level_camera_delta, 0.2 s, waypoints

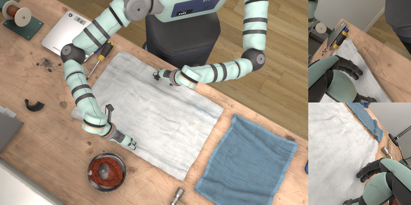R -116 1021 144, 0 100 0, 85 0 -53, 49, tips 12 9 105, 18 71 105, 4 70 105. L 44 1022 405, -3 100 -3, 86 1 -51, 50, tips 13 -8 105, 18 -71 105, 4 -71 105. Camera 1040, 0 96 29, 100 0 0

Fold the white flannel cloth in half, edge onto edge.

R500502500t500500500i500499501m500500500 L500502500t500500500i500500500m500500500
